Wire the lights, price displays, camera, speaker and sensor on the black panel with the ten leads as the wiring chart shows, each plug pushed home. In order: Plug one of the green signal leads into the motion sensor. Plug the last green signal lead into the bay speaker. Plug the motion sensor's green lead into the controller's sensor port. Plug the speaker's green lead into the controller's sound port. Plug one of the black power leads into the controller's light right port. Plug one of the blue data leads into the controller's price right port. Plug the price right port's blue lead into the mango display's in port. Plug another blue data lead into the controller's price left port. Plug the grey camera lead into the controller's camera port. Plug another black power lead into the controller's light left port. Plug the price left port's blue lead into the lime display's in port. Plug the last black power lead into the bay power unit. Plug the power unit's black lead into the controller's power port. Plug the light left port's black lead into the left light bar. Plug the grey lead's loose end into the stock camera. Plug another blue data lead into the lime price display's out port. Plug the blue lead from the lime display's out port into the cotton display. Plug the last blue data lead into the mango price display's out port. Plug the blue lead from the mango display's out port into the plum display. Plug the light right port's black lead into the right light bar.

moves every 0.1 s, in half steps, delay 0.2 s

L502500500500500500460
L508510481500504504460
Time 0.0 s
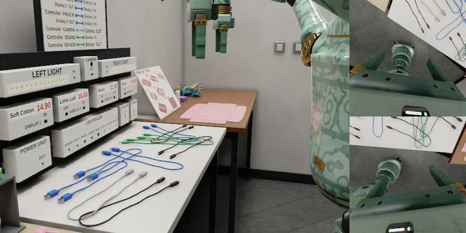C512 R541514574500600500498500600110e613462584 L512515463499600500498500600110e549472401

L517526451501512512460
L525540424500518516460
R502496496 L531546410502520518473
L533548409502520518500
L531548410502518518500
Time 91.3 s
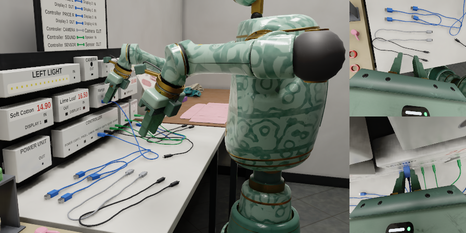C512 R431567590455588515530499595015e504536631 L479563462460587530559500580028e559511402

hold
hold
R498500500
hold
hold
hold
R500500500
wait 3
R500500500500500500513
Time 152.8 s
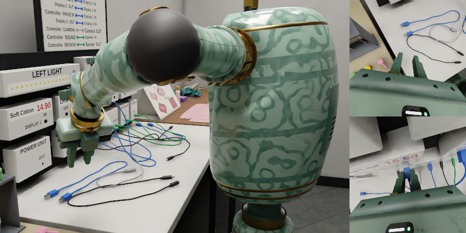C512 R423566556454588515532500595015e511531580 L441575442471586543583501556028e495506360

R485500505
R485500505
R483500506
R479500508
R481500506
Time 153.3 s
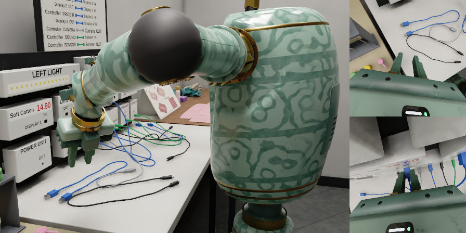C512 R422566557455588515531500595015e510530578 L442575442470585543583501555028e495506360

R498500502500500502500
hold
hold
hold
hold
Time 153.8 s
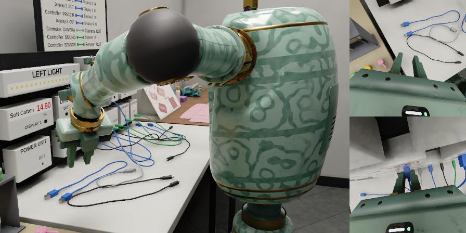C512 R421566557455588514531500595015e509530578 L441575442471586543583501556028e495506360

hold
R498500500500500500500
hold
hold
hold
R500500500
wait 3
R500500500500500500513
hold
hold
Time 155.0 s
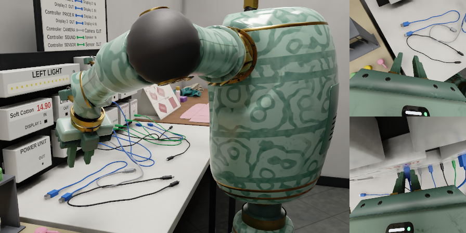C512 R421566557455588514531500595015e509530578 L441575442471586543583501556028e495506360

hold
R502496500
R512480497502500502500 L509502509500510500500
R527460494 L518504520500522500500
R552452501500494502500 L525504529500532500500
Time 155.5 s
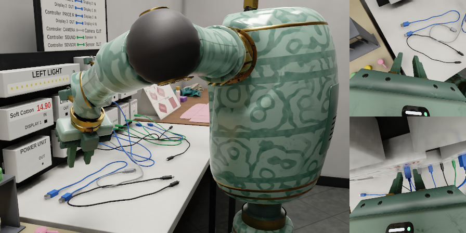C512 R421565557455588515531500595028e509530578 L441575442471586543584501555028e495506360

R575458513500488502500 L529504533500536500500
R590476529500486500500 L533504537500538500500
R597494539500484500500 L535504537500538500500
R598510544500484498500 L533504537500538500500
R598518545500486498500 L532504539500538500500
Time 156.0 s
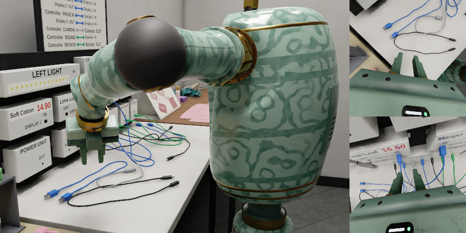C512 R438556560452587511523500597028e518528591 L448577450485586550596501527028e491509361

R596524549500486498500 L532504539500538500500
R596526549500486498500 L535504537498538500500
R596526549500486498500 L535504537498538500500
R594528549500488500500 L534504539500538500500
R592528549500488500500 L534506539500536500500
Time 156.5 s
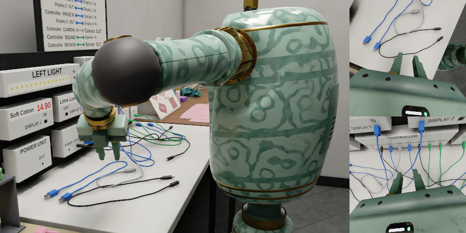C512 R466561573450586505509499600028e549533612 L458579462505586551599501488028e481516367

R596530549500488498500 L534508539500538500500
R596530549500490498500 L534508539500538500500
R594528549500490500500 L534508539500538500500
R594528547498490500500 L536508540500538500500e457528548
R596526547498490498500 L536510542498536500500e455524552
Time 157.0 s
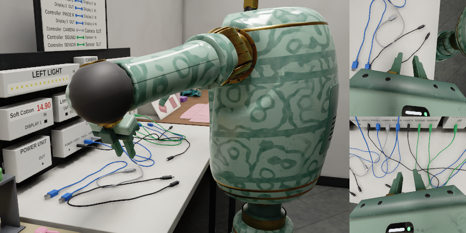C512 R489568585449586501500499600028e576531617 L467580471521586547591501458028e472523374

R590522543500492498500 L534512539498536500500
R585520540500494500500 L534512539500538500500
R569514533 L534514539500538500500
R558510528 L536518542500538500500
R535506515 L536520544500538500500
